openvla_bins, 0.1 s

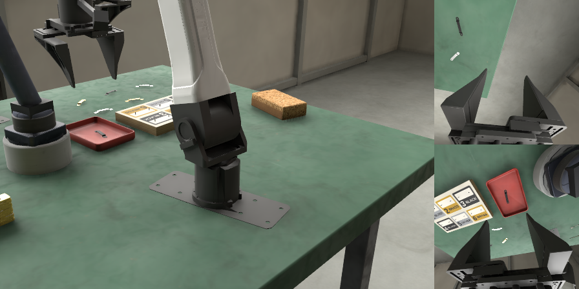R -216 -119 846, -2 90 44, -78 26 -56, 75. L -320 -280 1187, -5 92 40, -80 -27 53, 75. Camera 1190, 1 -92 -40

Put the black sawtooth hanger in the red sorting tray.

130 128 126 126 129 127 255 128 128 128 128 128 128 255
